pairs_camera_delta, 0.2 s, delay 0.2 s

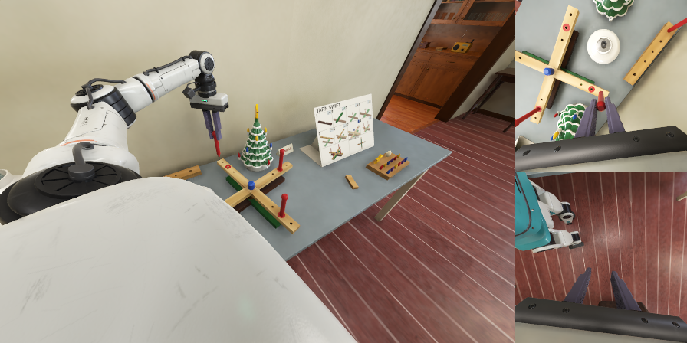R 366 295 37, 0 73 68, 97 -18 19, 47. L -173 -146 705, 0 73 68, -96 -19 20, 20. Base. Head 52 43. Camera 605, 0 -73 -68

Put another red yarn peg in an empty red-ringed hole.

R: position x=+0 y=+0 z=+0 | L: position x=+41 y=+16 z=+12 rotation rx=+0.3 ry=+5.4 rz=+5.0 grip=-19
